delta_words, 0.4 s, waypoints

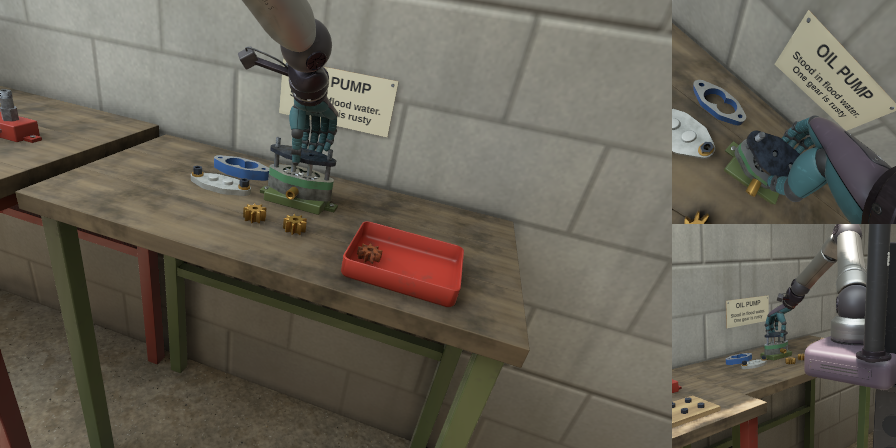R -28 286 802, -1 100 -1, 21 1 98, 51, tips 16 15 124, 20 81 125, 4 80 125, -13 79 122, -28 76 109. Base. Camera 389, 7 47 88, 99 -14 0

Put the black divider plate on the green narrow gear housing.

R right 1 down 10 tipright 1 close 15t500549481i501471493m501482495r501494499l500500500 B500500500
